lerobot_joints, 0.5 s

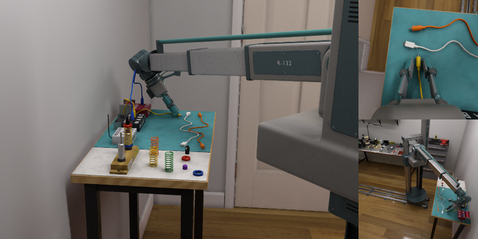R joints -1 81 242 208 -28 -101 -55, 878 -93 25, -31 -46 -83, -82 57 0, 24. Torso joints 707. Base. Camera -562 971 550, 76 -57 -30, -60 -80 1
{"j1.pos": -0.7, "j2.pos": 81.1, "j3.pos": 242.5, "j4.pos": 207.6, "j5.pos": -27.5, "j6.pos": -100.8, "j7.pos": -55.1, "grip.pos": 24, "t1.pos": 706.6, "forward.pos": 0.0, "left.pos": 0.0, "turn_left.pos": 0.0}

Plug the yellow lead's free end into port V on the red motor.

{"j1.pos": -0.7, "j2.pos": 81.0, "j3.pos": 242.2, "j4.pos": 207.5, "j5.pos": -27.5, "j6.pos": -100.7, "j7.pos": -55.1, "grip.pos": 1, "t1.pos": 706.6, "forward.pos": -0.1, "left.pos": -0.1, "turn_left.pos": 0.0}
